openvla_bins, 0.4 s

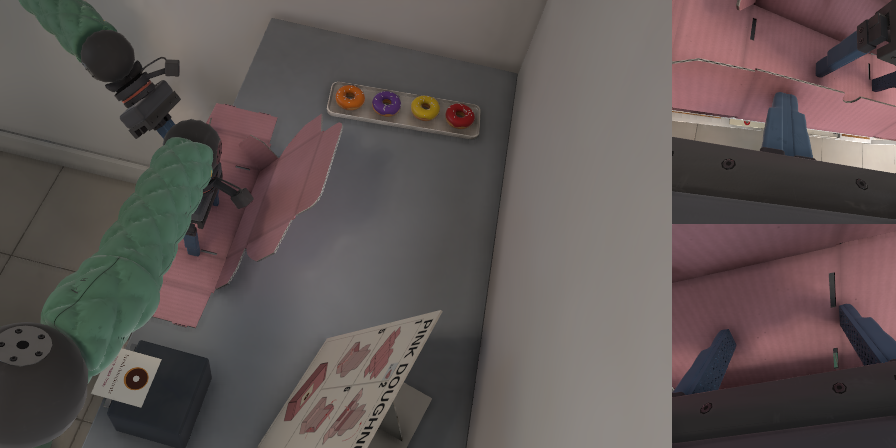R -233 0 1273, -7 55 83, -21 80 -56, 99. L -275 -133 1317, 56 74 37, -28 59 -75, 0. Base. Camera 1889, 8 -55 -83

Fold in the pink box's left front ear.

128 128 128 128 128 128 229 125 92 160 141 107 145 0 128 128 128
